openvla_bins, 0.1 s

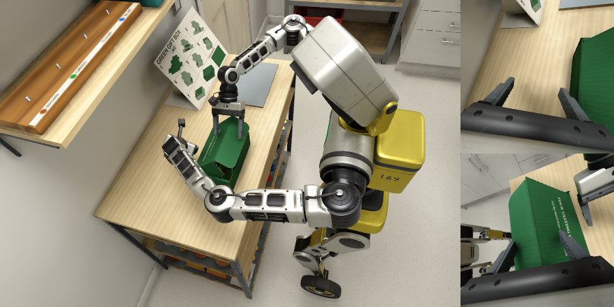R -7 -73 1106, 0 93 36, -92 -14 36, 85. L -181 -37 1201, 2 -9 100, 92 38 1, 89. Base. Camera 1892, -13 -56 -82

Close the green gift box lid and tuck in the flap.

128 128 128 128 128 128 195 128 128 128 128 128 128 206 128 128 128
